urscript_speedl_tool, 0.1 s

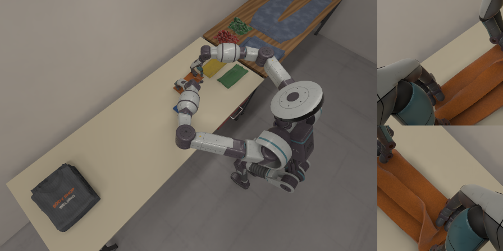R 116 1337 1129, 30 94 -17, -83 34 44, 38, tips 21 29 153, 30 87 155, 6 87 155. L -27 1339 967, -10 99 9, 69 13 -71, 38, tips 21 -29 153, 30 -87 155, 6 -88 155. Base. Camera 2178, 2 90 43, 100 -2 0

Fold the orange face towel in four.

speedl(in_tool([0.001, -0.019, -0.052, 0.00, 0.00, 0.00]), a=5) # right
rq_move(173) # right
set_thumb([0.000, 0.000, 0.000]) # right
set_index([0.000, 0.000, 0.000]) # right
set_middle([0.000, 0.000, 0.000]) # right
speedl(in_tool([-0.001, -0.008, -0.054, 0.00, 0.00, 0.00]), a=5) # left
rq_move(174) # left
set_thumb([0.000, 0.000, 0.000]) # left
set_index([0.000, 0.000, 0.000]) # left
set_middle([0.000, 0.000, 0.000]) # left
set_base([0.000, 0.000, 0.00])
